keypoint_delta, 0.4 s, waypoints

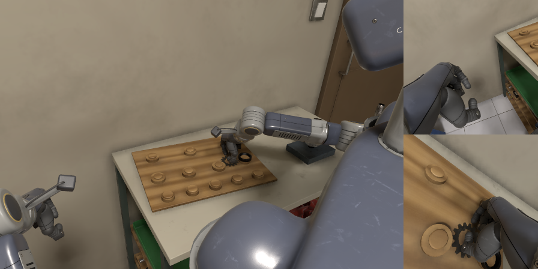R 113 600 860, 0 100 0, -30 0 95, 9, tips 17 30 107, 18 64 107, 7 43 74, -10 40 66, -21 39 60. L -286 492 446, 21 94 26, 54 11 -84, 11, tips 17 -28 107, 18 -65 108, 6 -44 74, -10 -40 66, -21 -39 60. Base. Camera 1405, 2 51 86, 100 -4 0

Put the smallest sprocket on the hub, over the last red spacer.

R500503500499499507503499494t500505500i500494501m500500500r500500500l500500500 L500500500502501496497500504t500500500i500500500m500500500r500500500l500500500 B500500500
